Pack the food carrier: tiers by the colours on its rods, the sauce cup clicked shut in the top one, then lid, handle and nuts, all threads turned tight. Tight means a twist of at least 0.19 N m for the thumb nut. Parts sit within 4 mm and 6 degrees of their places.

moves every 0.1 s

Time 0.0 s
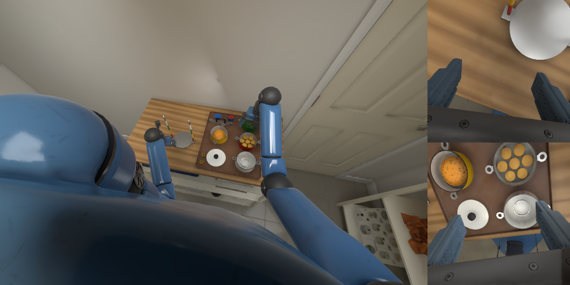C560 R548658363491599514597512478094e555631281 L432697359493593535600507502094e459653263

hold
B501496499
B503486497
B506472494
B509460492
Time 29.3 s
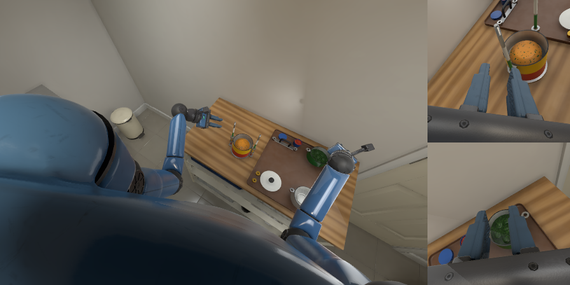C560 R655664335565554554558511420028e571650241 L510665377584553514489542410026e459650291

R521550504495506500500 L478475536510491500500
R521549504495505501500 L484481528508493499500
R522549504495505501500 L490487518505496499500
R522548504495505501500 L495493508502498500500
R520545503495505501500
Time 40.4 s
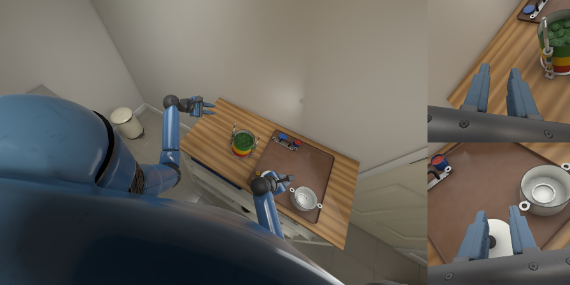C560 R592688303573562530537501407029e559652208 L502656390581550530498553415026e457648296

R538515470500502499500
R538515470500502499500
R538515470500502500500
R538515470500502500500
R538515470500503499500
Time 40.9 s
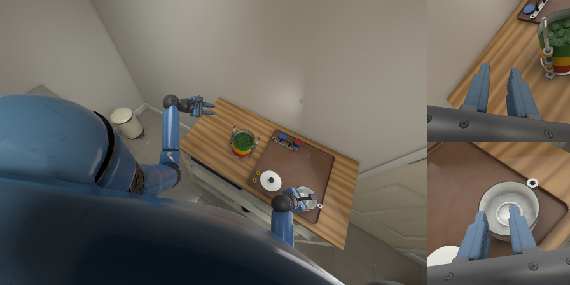C560 R614696286574562527533501406029e551649195 L502656390581550530498553415026e457648296

R537515471
R535513473500502500500
R526510480
R517507488
R508503494
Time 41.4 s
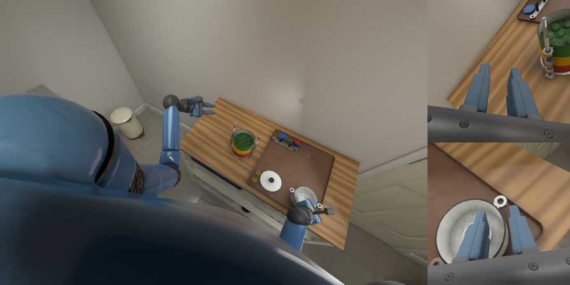C560 R628702275575562525531501405029e540648196 L502656390581550530498553415026e457648296

R503500498
hold
hold
R501507501499501500500
R503514502
R505518503
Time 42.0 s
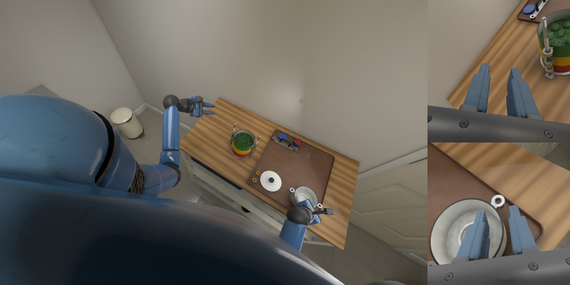C560 R629705276575562524530500405029e541649198 L502656390581550530498553415026e457648296

R506519502500500499500
R504517501
R503512501
R502506501
hold
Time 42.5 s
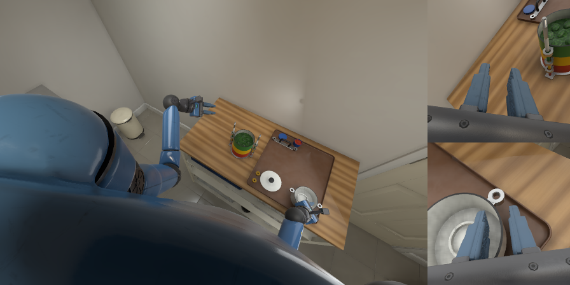C560 R631713277576561524530500405029e543650202 L502656390581550530498553415026e457648296

hold
R499500499500500500471
hold
R500500500
hold
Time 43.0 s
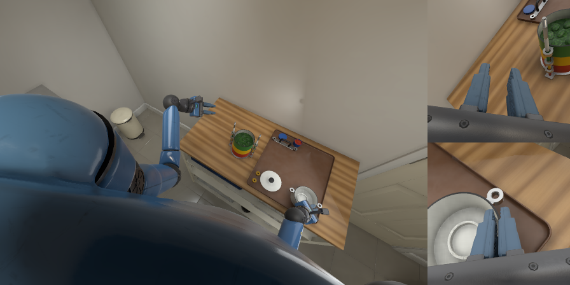C560 R631713276576561524530500405008e543650202 L502656390581550530498553415026e457648296

hold
hold
hold
hold
R499494500
R497485502
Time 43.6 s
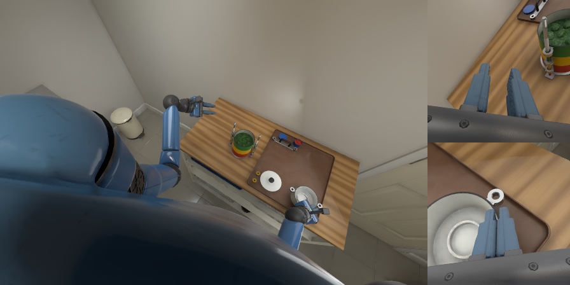C560 R631711276576561524530500405005e542650201 L502656390581550530498553415026e457648296

R492473510500500500500
R485465516
R479461520
R477460523
R476460525
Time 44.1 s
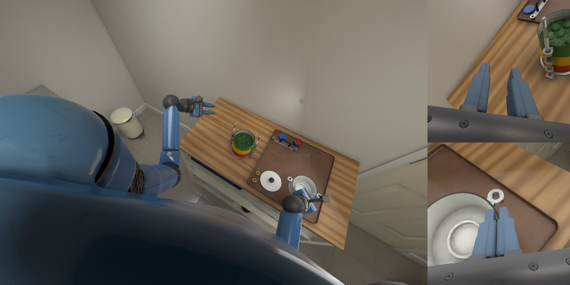C560 R621691286575561523530499405005e547650198 L502656390581550530498553415026e457648296

R476461526
R476461526500500500500
R476460526
R475460525
R474461526
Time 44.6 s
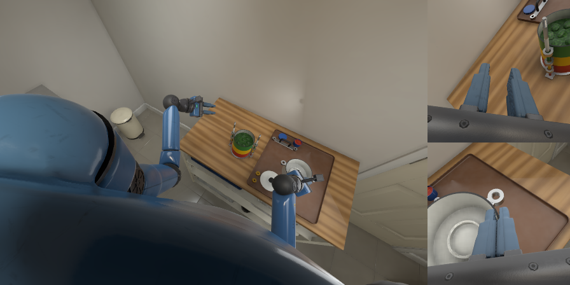C560 R607670300575561523530499405005e556652207 L502656390581550530498553415026e457648296

R473463528
R472466529
R471469531500500500500
R469472532
R467477533
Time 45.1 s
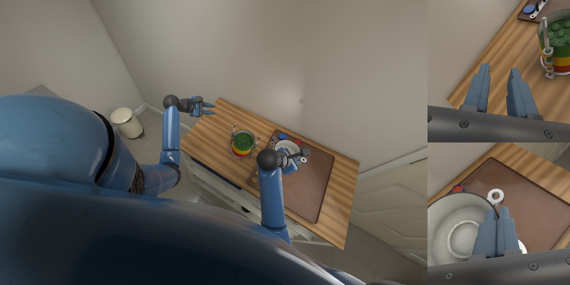C560 R590653316576561523530498405005e556653230 L502656390581550530498553415026e457648296

R466481534
R465485535
R464489536
R463493536500499500500
R463496536
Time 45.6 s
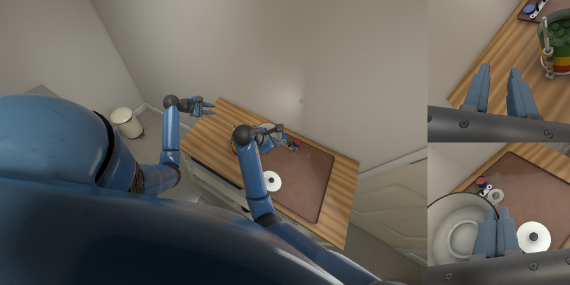C560 R570647336576561522530497405005e548648252 L502656390581550530498553415026e457648296

R464500536
R465504534
R469512530
R476519524
R486521514
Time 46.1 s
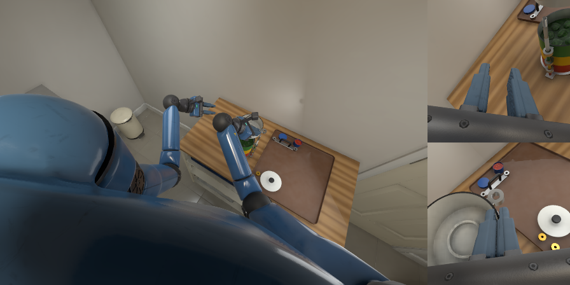C560 R554653352576561523530497405005e539639267 L502656390581550530498553415026e457648295

R495518505
R499510500
hold
hold
hold
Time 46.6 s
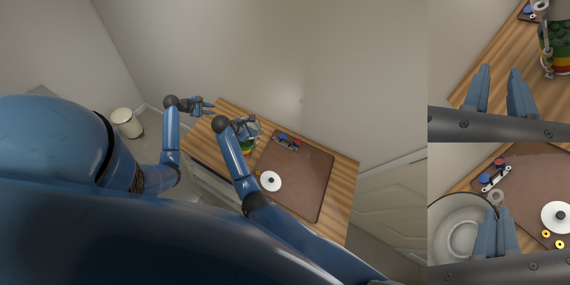C560 R553657353576561523531498405005e538639267 L502656390581550530498553415026e457648296

R501505499500499500500
R501510499
R501515499501499500500
R500518499
R500526499
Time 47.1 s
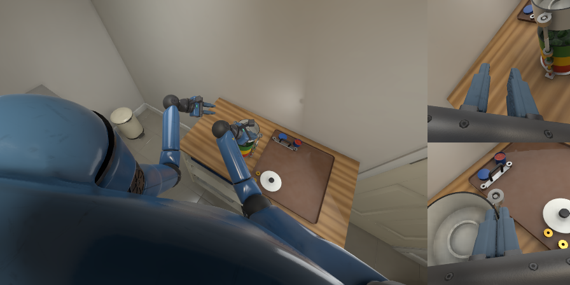C560 R553665352575561524532498405005e539640265 L502656390581550530498553415026e457648296

R499531499
R499527499
R500518500
R500509500
R500504499500500501521
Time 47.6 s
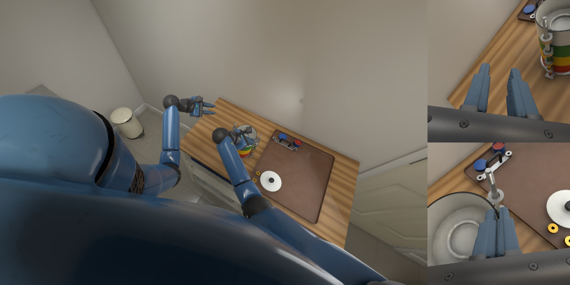C560 R553676352575561524532498405005e540641264 L502656390581550530498553415026e457648296

hold
hold
hold
hold
hold
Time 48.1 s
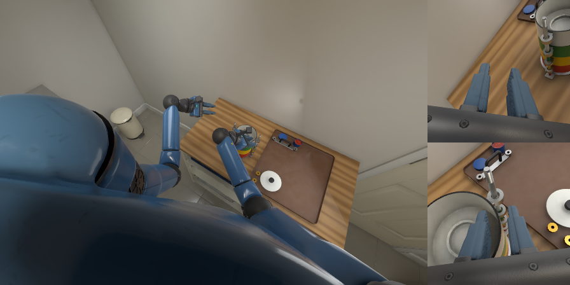C560 R553676352575562524532498405026e540641264 L502656390581550530498553415026e457648296

hold
hold
R500491500
R501482500
R505471502500499500500
R513464504500498500538
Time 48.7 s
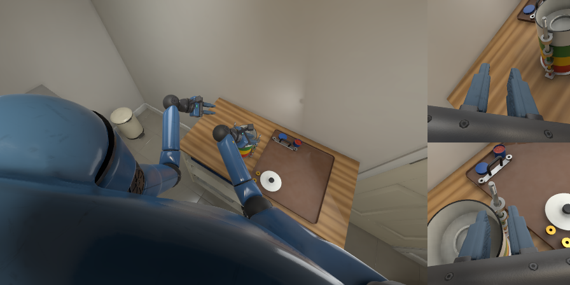C560 R554669353574562525533498406026e540641264 L502656390581550530498553415026e457648296

R527467506499497502500
R540476509499496503500
R548485509499495503500
R552493507499495503500
R553501504499494503500
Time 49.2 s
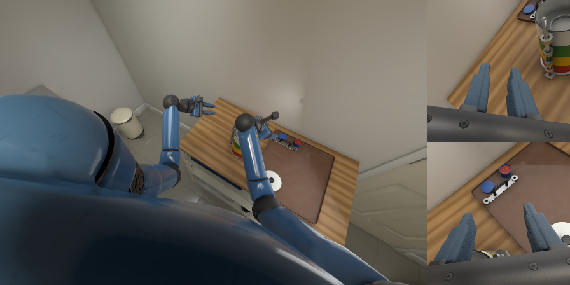C560 R576657357569566529540499408064e549642265 L502656390581550530498553415026e457648296

R552507500499494503500
R550512496499494504500
R548516492499494504500
R547520490498494503500
R545524488498494503500
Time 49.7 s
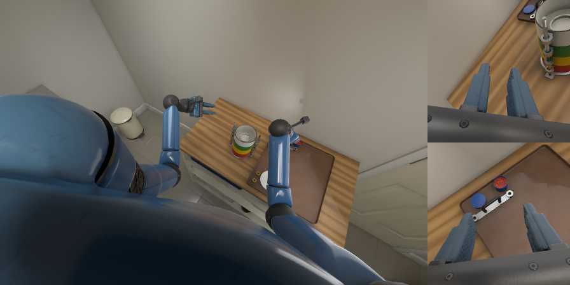C560 R604665355560572535551499414064e561646258 L502656390581550530498553415026e457648296

R544526486499494503500
R543527486499495503500
R543528485498495503500
R542528485498494503500
R542528485498494503500
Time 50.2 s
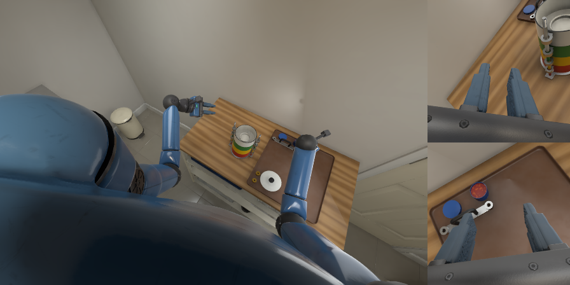C560 R628680347552577538560500420064e569648251 L502656390581550530498553415026e457648296

R542527485498495503500
R541526485498495502500
R539524487498495502500
R529518490499496502500
R518512493499498501500
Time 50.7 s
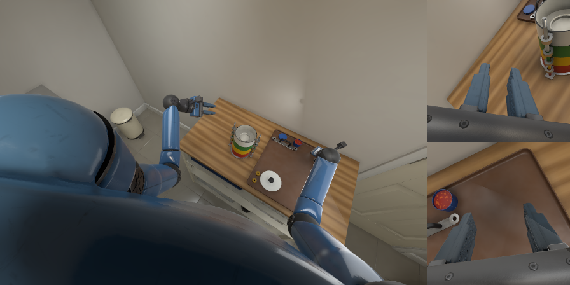C560 R649694340544580540567500426064e578646251 L502656390581550530498553415026e457648296

R508505496
R502500499500500500500
hold
hold
B500500501
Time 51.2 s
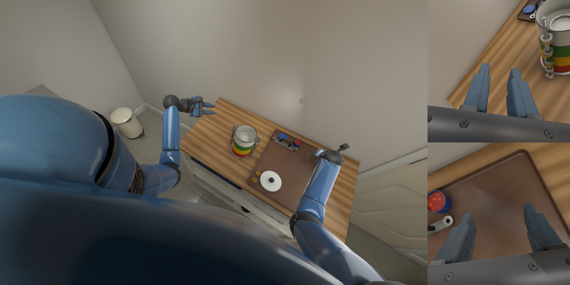C560 R652695340543581540568500426064e579646251 L502656390581550530498553415026e457648296

B504499510
B510497526
B516495543
B520493555
B522492561
